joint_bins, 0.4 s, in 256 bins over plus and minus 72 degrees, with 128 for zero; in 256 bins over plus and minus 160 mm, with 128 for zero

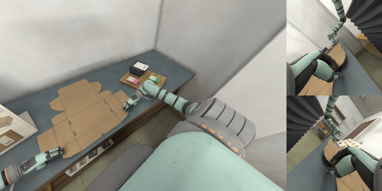R joints 10 41 -11 95 127 -87 -54, 384 -217 23, 4 42 -91, 9 90 42, 18, tips 13 25 104, 18 56 105, 3 56 105. L joints 12 42 -16 97 124 -78 -54, 387 189 23, 5 -42 -91, -10 90 -42, 18, tips 13 -25 104, 18 -56 105, 4 -56 105. Torso joints 270. Base. Camera 100 -53 591, 43 -45 -79, -66 -75 6

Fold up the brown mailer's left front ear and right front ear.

128 128 128 128 128 128 128 63 128 128 128 128 128 128 128 128 128 128 128 128 127 128 128 127 63 128 128 128 128 128 128 128 128 128 128 128 128 128
